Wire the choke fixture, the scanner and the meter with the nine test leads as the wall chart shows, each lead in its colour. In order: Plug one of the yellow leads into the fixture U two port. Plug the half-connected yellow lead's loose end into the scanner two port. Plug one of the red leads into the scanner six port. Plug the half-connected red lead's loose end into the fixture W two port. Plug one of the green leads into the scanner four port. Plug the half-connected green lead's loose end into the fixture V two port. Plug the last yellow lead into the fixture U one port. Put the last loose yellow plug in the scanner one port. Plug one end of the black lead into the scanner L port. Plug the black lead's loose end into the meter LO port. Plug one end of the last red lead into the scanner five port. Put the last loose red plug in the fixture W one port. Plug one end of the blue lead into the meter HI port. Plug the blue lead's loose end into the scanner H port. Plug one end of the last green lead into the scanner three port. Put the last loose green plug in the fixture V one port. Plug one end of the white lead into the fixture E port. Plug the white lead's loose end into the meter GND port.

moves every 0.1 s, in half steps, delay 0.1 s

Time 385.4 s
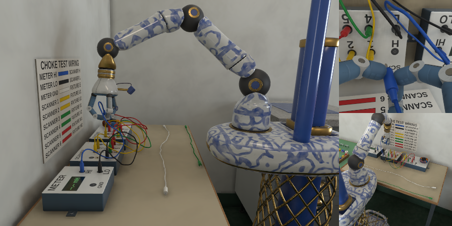C512 R436558467495598482457481412006t500480631i506503630m494503630e511470500

R467586477495494506500
R484584487497496505500
R496572496498498504500
R500550500
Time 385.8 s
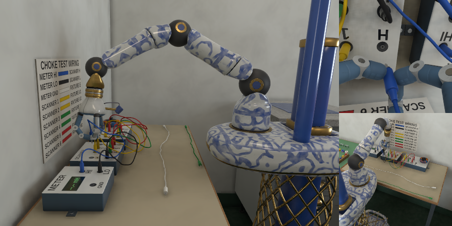C512 R429576463493598479461478410006t500480631i506503630m494503630e503480499

R501530503
R500514500
Rt500510495i489494492m510494493
R500500500
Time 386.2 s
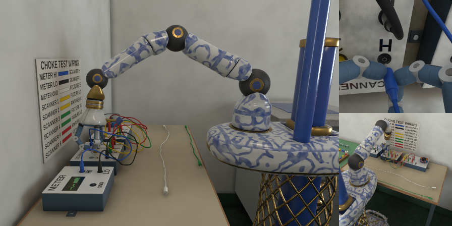C512 R429582463492597479461477411006t500480631i506503630m494503630e502482499

hold
hold
R500500500
R500504500
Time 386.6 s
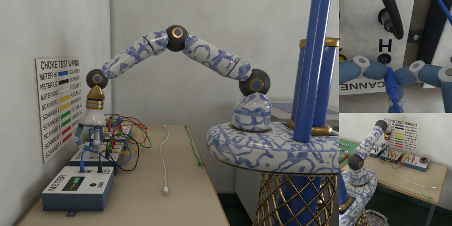C512 R429582463492597479461477411006t500481632i506503631m494504630e502482499

R499508502499498497500
R499510502
R499510502498500499500
R499510502498500499500
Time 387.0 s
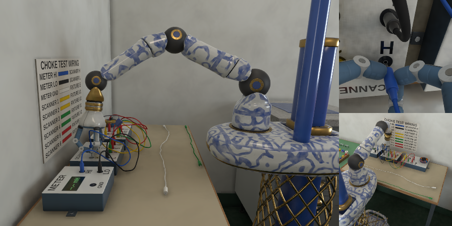C512 R429584463494597478462477410006t500481632i506503631m494504630e501484500

R499510502
R500508500
R502508501
R502508501
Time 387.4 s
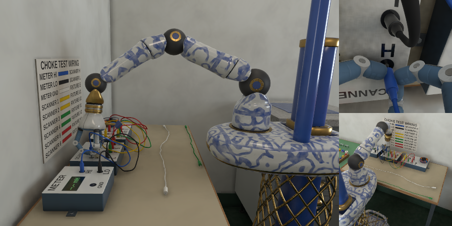C512 R429585463494597478462477410006t500481632i506503631m494504630e501485500

R502510501t500510495m511493492
R500512500
R500514500
R500512500i488493491
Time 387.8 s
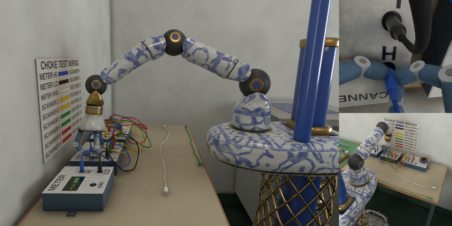C512 R429587463494597478462477410005t500482632i506504631m494504631e500486500

R500500500
hold
hold
Rt500510495
